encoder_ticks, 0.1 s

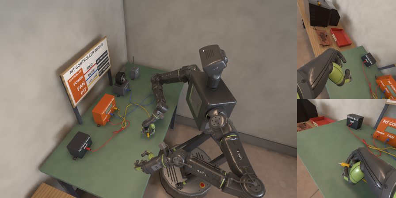R joints 51 36 -87 126 11 -71 112, 387 8 861, 5 51 -86, 100 -10 0, 2, tips 18 34 106, 18 57 108, 7 44 68, -10 41 60, -21 40 54. L joints 45 89 -45 129 57 -40 124, 476 282 1080, 46 -75 -48, -74 -62 26, 12, tips 17 -28 106, 17 -66 108, 6 -44 74, -10 -40 66, -22 -39 59. Torso joints 433. Base. Camera 509 752 1963, -12 -70 -70, -99 16 1
2626,2453,1059,3483,2167,1245,3320,2,18,34,106,18,57,108,7,44,68,-10,41,60,-21,40,54,2564,3064,1531,3517,2698,1595,3454,12,17,-28,106,17,-66,108,6,-44,74,-10,-40,66,-22,-39,59,433,0,0,2048

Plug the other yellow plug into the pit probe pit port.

2626,2456,1060,3484,2167,1247,3320,0,18,36,105,19,54,107,7,44,67,-10,42,60,-20,40,55,2565,3063,1532,3519,2695,1591,3456,12,17,-27,107,17,-66,108,6,-43,74,-10,-40,66,-21,-39,59,433,-1,-2,2048
